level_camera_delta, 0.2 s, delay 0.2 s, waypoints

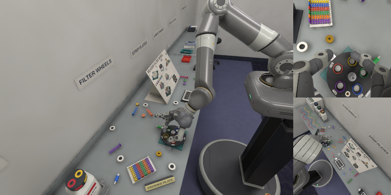R 55 647 482, -59 79 -15, -30 -5 95, 40, tips 0 -32 176, 30 123 158, 0 31 178, -30 123 158. Camera 744, -6 62 78, 100 9 0

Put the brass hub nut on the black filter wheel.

R483508484505470485501t500500500i500501499m500500500r500501499
